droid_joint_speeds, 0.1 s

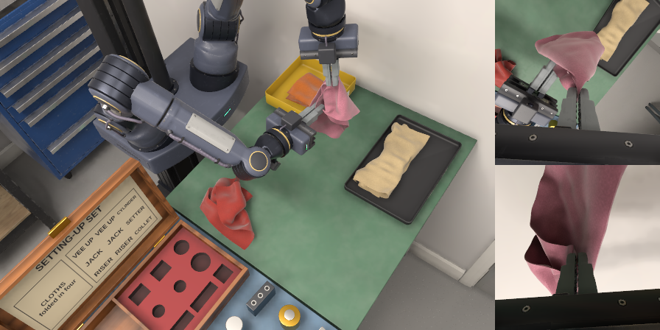R joints -8 37 -2 94 79 66 52, 523 40 279, 10 99 -9, -99 10 0, 2. L joints -41 44 -28 38 -3 101 136, 551 48 386, 14 0 -99, 87 47 12, 3. Torso joints 526. Camera 889 -548 1091, -41 38 -83, 78 62 -10

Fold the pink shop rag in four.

[-0.05, -0.11, -0.15, -0.22, -0.45, 0.15, 0.52, 1.00, 0.01, -0.04, -0.01, 0.06, -0.01, -0.03, -0.03, 0.97, 0.000]
